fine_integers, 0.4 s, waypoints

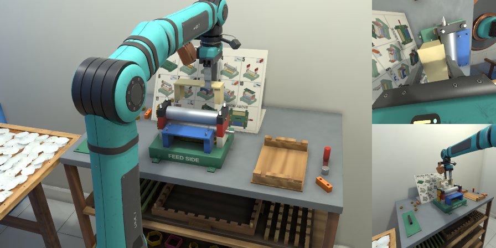R 600 -259 223, -11 4 -99, -93 34 12, 57. Base. Camera -545 -185 737, 86 1 -50, -2 -100 -5
60022,-25866,22277,17550,-25155,-1472,5743,0,0,0

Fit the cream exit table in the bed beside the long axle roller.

59629,-25648,14572,17602,-25157,-1506,4550,59,38,1
